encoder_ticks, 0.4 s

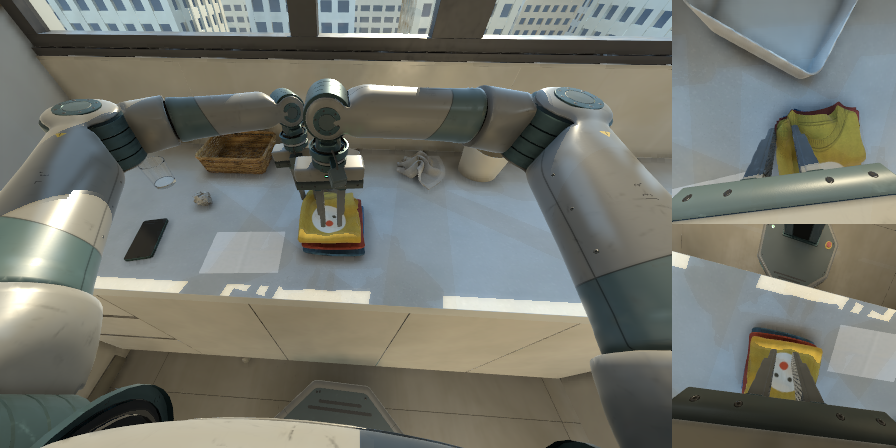R joints 97 10 -87 106 95 -93 89, 504 58 126, 4 0 -100, -14 99 -1, 28. L joints 95 32 -97 89 98 -80 -119, 666 147 64, 0 -12 -99, 9 -99 12, 30. Torso joints 669. Base. Head 6 47. Camera 135 9 523, 67 7 -74, 10 -99 0
3150,2158,1064,3252,3133,989,3055,28,3130,2414,949,3065,3162,1135,698,30,669,0,0,2048,2114,2588

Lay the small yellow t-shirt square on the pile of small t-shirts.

3150,2158,1064,3252,3133,989,3056,28,3153,2414,966,3061,3182,1104,696,20,669,0,0,2048,2114,2588
